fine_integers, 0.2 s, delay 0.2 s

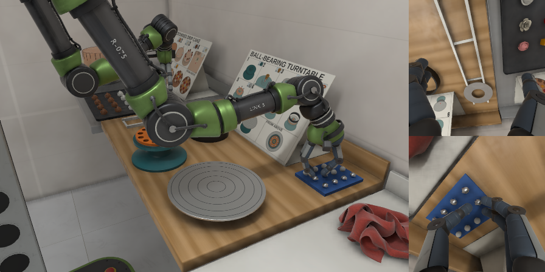R 620 -410 46, 0 0 -100, -71 71 0, 16, tips 0 -17 145, 12 16 147, -12 16 147. L 533 281 131, 0 -1 -100, 42 91 -1, 126, tips 0 89 137, 12 -88 138, -12 -88 137. Base. Camera -58 -837 522, 51 73 -45, 82 -57 0
61994,-40951,4639,-11989,29022,49,1580,0,-1711,14538,1151,1571,14682,-1151,1589,14670,53313,28051,13105,6753,30667,-117,12610,0,8932,13667,1151,-8775,13780,-1152,-8756,13748,0,0,0

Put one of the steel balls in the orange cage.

62067,-40809,2511,-11989,29026,58,1595,0,-1700,14603,1151,1603,14693,-1151,1612,14717,53319,28050,13081,6750,30669,-121,12610,0,9005,13629,1151,-8760,13792,-1151,-8845,13688,11,-1,2
